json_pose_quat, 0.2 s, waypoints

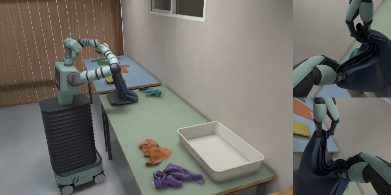R 453 -51 367, 8 7 -99, 93 35 9, 0, tips 15 52 100, 18 64 105, 3 62 105. L 454 78 371, 8 2 -100, -94 32 -7, 0, tips 13 -52 100, 18 -64 105, 4 -64 105. Base. Camera -311 -2133 939, 43 82 -38, 88 -48 -3
{"right": {"position": [0.453, -0.051, 0.367], "rotation": [0.012, 0.567, 0.822, 0.049], "gripper": 0.000, "thumb": [0.015, 0.052, 0.100], "index": [0.018, 0.064, 0.105], "middle": [0.003, 0.062, 0.105]}, "left": {"position": [0.454, 0.078, 0.371], "rotation": [0.036, -0.581, 0.813, -0.015], "gripper": 0.000, "thumb": [0.013, -0.052, 0.100], "index": [0.018, -0.064, 0.105], "middle": [0.004, -0.064, 0.105]}, "base": [0.000, 0.000, 0.000]}

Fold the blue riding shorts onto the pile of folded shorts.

{"right": {"position": [0.445, -0.049, 0.364], "rotation": [0.010, 0.569, 0.821, 0.044], "thumb": [0.017, 0.070, 0.089], "index": [0.017, 0.046, 0.101], "middle": [0.003, 0.052, 0.102]}, "left": {"position": [0.446, 0.080, 0.367], "rotation": [0.031, -0.579, 0.814, -0.015], "thumb": [0.017, -0.070, 0.088], "index": [0.017, -0.044, 0.100], "middle": [0.004, -0.055, 0.102]}}
